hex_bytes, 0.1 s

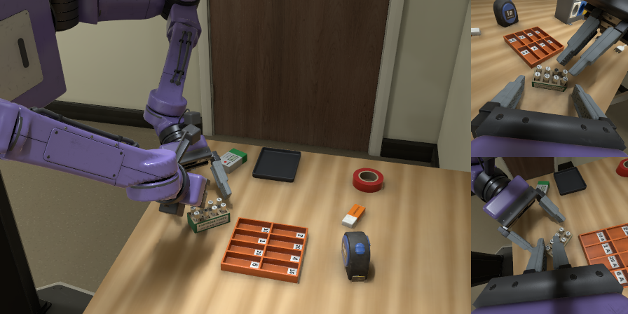R -82 614 801, 23 71 67, 95 0 -32, 17. L -74 653 844, 37 54 -75, -90 0 -44, 94. Camera 1486, -1 55 83, 100 1 0

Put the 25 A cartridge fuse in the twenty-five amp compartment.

80E7EC812800800800D217F7805813800800800000
